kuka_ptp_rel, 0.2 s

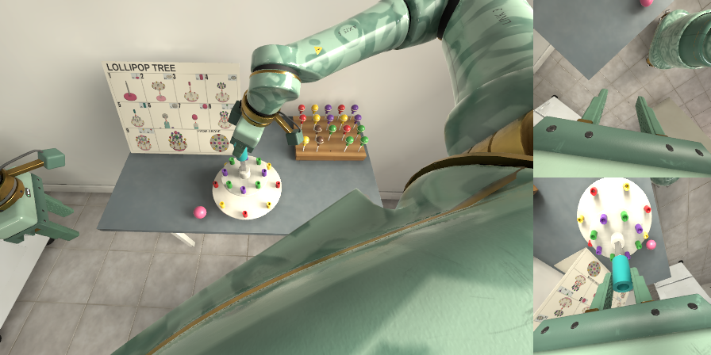R joints 99 54 -108 132 -132 71 24, 399 -160 247, 28 24 -93, -64 77 1, 29. L joints 103 47 -111 111 116 -88 -1, 432 219 233, 0 0 -100, -100 -2 0, 48. Torso joints 399. Base. Head -33 60. Camera 102 -37 639, 42 -28 -86, -55 -83 0

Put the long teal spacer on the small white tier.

R: PTP_REL {A1 -1.37, A2 -0.12, A3 -0.48, A4 -0.28, A5 -1.57, A6 -0.75, A7 0.68}
R: GRIP(0.2)
